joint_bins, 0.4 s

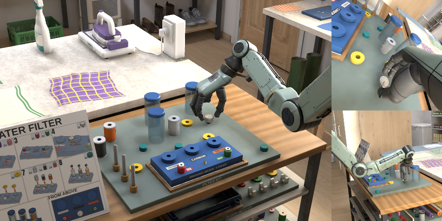R joints 6 30 80 37 -99 -69, 665 61 56, 0 0 -100, 31 95 0, 39, tips 19 27 148, 31 86 150, 8 86 150, -13 48 79. Torso joints 689. Base. Camera -564 955 927, 75 -44 -49, -50 -87 0

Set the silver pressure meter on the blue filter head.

128 127 125 128 132 125 64 128 135 127 127 124 127 128 124 127 128 129 126 128 128 128 128
